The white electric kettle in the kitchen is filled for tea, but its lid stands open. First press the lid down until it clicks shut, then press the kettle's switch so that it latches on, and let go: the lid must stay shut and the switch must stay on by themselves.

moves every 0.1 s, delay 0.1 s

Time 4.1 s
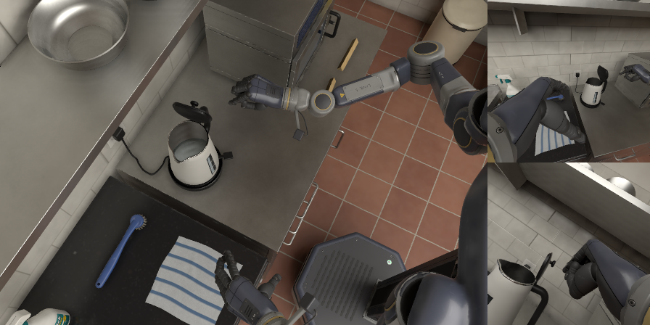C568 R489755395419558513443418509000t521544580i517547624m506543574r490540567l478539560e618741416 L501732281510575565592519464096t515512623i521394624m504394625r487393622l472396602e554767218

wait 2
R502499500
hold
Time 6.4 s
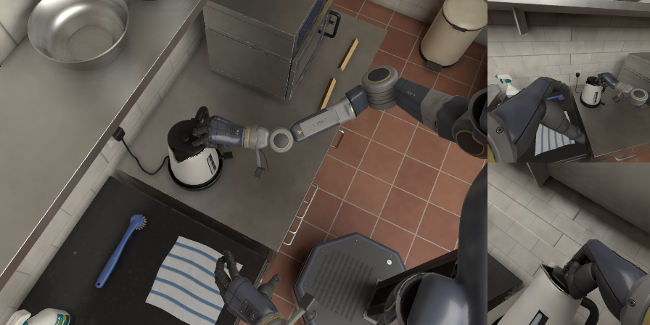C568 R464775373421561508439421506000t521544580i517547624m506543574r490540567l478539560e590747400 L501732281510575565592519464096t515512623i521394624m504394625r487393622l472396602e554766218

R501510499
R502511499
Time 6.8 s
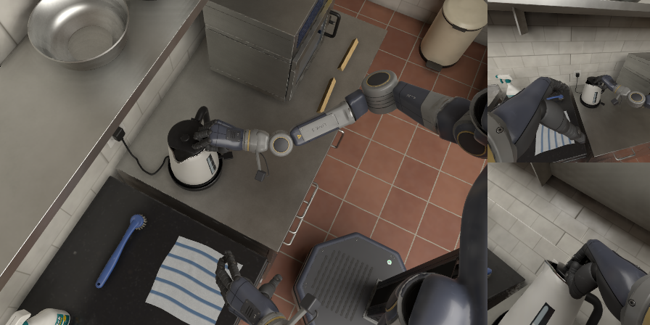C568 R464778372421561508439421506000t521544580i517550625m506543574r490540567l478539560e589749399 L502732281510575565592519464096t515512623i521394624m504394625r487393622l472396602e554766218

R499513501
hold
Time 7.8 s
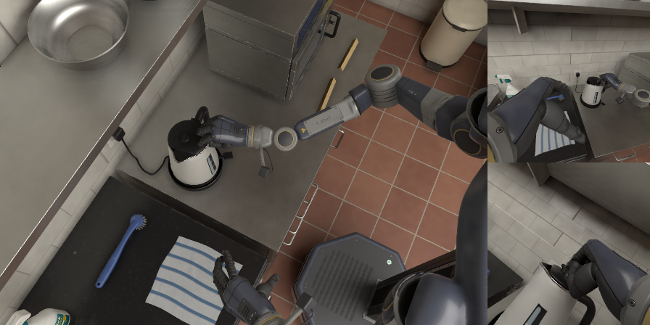C568 R469773374422562509438422507000t521544580i518543622m506543574r490540567l478539560e593748402 L500732281511575565592518464096t515512623i521394624m504394625r487393622l472396602e554767218

R543520518500503500500i499504502
R531537517500502500500e533522494
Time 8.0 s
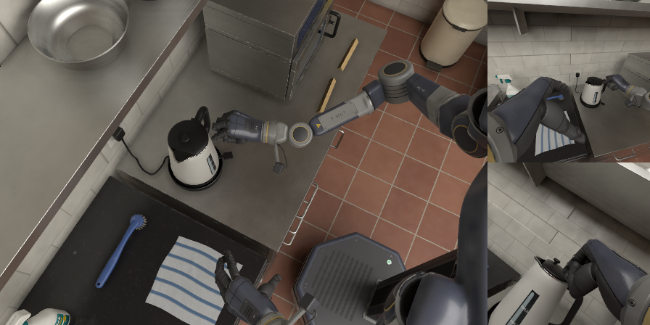C568 R479774378422562511439421508000t521544580i517546624m506543574r490540567l478539560e602749406 L501732281510575565592519464096t515512623i521394624m504394625r487393622l472396602e554767218

R519547516500502499500e520519490
R510552513500502499500e507515488 L498501500
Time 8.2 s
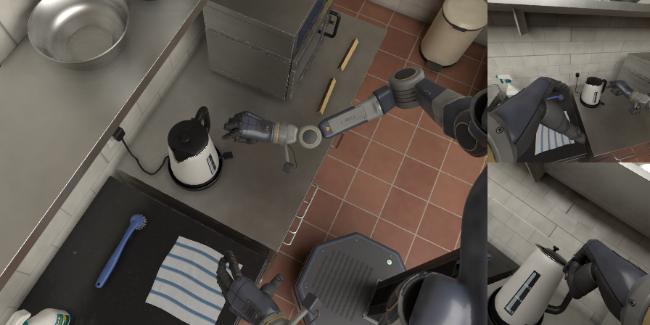C568 R485783382422562512439421509000t521544580i517548624m506543574r490540567l478539560e610754405 L502732281510575565592519464096t515512623i521394624m504394625r487393622l472396602e554767218

R506553509499502499500e496511488
R503551505500503500500e486508487
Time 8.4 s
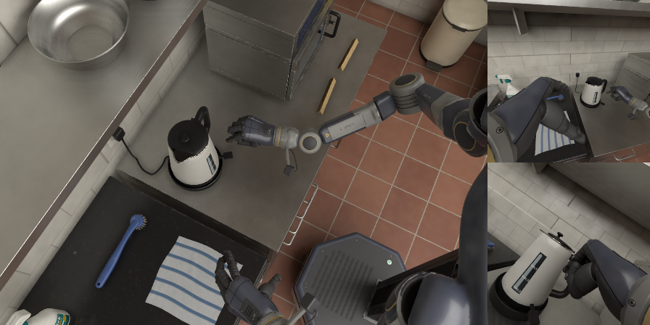C568 R486795384423563513438422510000t521544580i517548624m506543574r490540567l478539560e612757402 L501732281510575565592518464096t515512623i521394624m504394625r487393622l472396602e554766218

R501548504500503500500
R499539502
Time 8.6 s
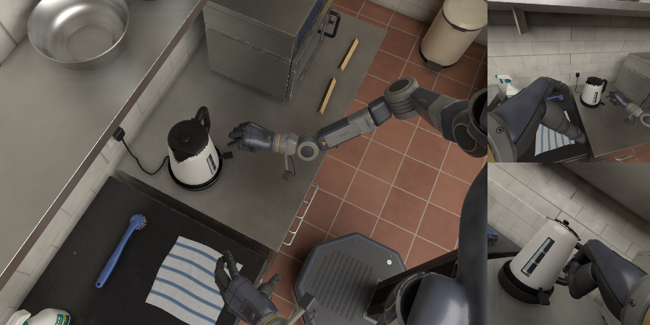C568 R487806385423563515439422511000t521544580i517548624m506543574r490540567l478539560e609759400 L501732281510575565592518464096t515512623i521394624m504394625r487393622l472396602e554766218

R499528501
R500515500
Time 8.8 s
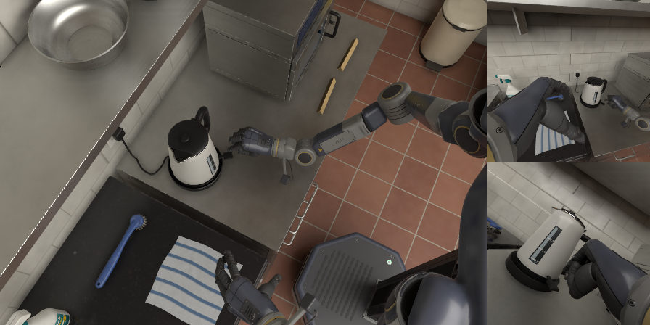C568 R486815386423563515439422512000t521544580i517548624m506543574r490540567l478539560e603761395 L501732281510575565592519464096t515512623i521394624m504394625r487393622l472396602e554767218

hold
hold
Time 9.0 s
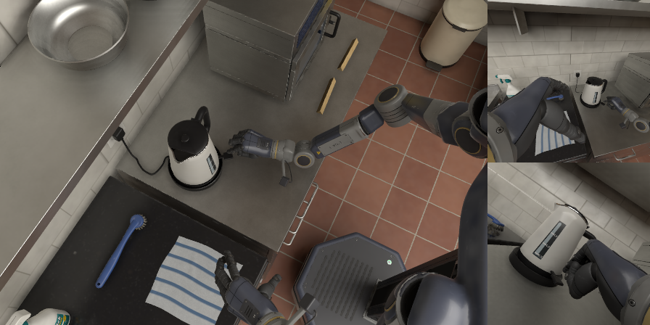C568 R486817386424563515438422512000t521544580i517548624m506543574r490540567l478539560e602761395 L501732281510575565592519464096t515512623i521394624m504394625r487393622l472396602e554767218

hold
R499506500
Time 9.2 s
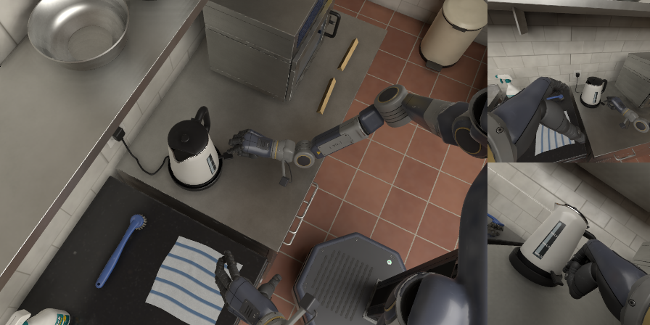C568 R486816386424563515438422512000t521544580i517548624m506543574r490540567l478539560e602761395 L501732281510575565592519464096t515512623i521394624m504394625r487393622l472396602e554767218

R498514500
R499516500
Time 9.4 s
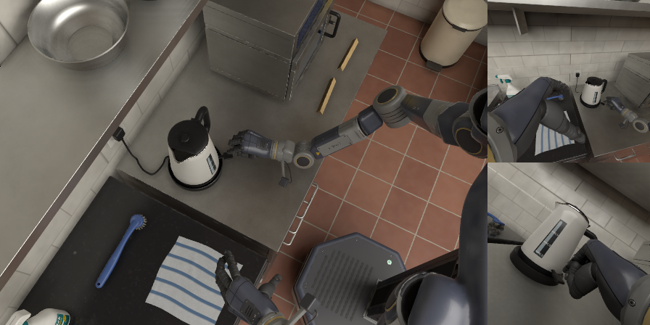C568 R486819386424563515438422512000t521544580i517548624m506543574r490540567l478539560e601761394 L501732281510575565592519464096t515512623i521394624m504394625r487393622l472396602e554767218

R500513500
R501511500
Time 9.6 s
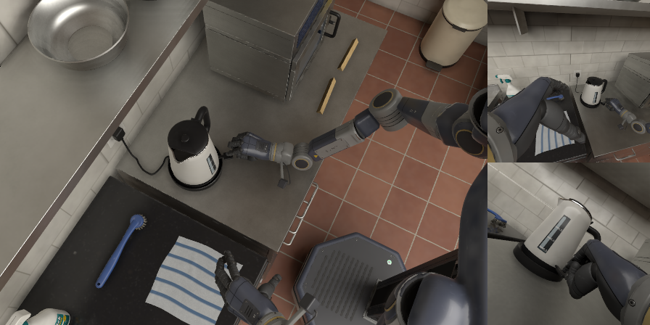C568 R485822386423563515439422512000t521544580i517548625m506543574r490540567l478539560e598762391 L501732281510575565592518464096t515512623i521394624m504394625r487393622l472396602e554767218

R502511500
R501508500
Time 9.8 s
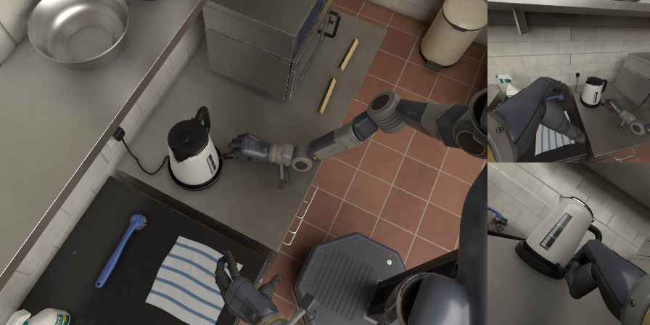C568 R485824386424563515438422512000t521544580i517548625m506543574r490540567l478539560e597762390 L501732281510575565592519464096t515512623i521394624m504394625r487393622l472396602e554766218

hold
hold
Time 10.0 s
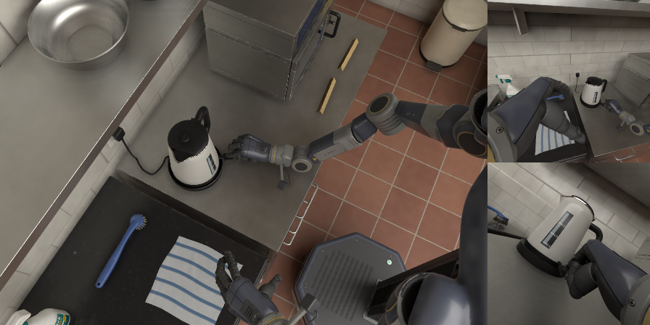C568 R485825386423562515439422512000t521544580i517549625m506543574r490540567l478539560e596762389 L501732281510575565592519464096t515512623i521394624m504394625r487393622l472396602e554767218

hold
R503489500500501500500
R507476499
